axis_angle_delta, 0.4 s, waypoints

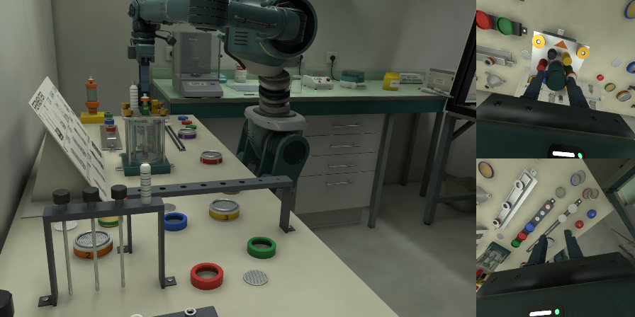R 359 -418 330, 0 0 -100, -53 -85 0, 34. L 438 96 258, 2 0 -100, -1 100 0, 45. Base. Camera 569 1323 449, -32 -89 -32, -95 32 5

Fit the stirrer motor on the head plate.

right position: 0.0 0.0 -0.1
left position: 0.0 0.1 1.8; rotation: 0.64 0.68 -0.36 0.3; gripper: 5.2
base: 0.0 0.0 0.0
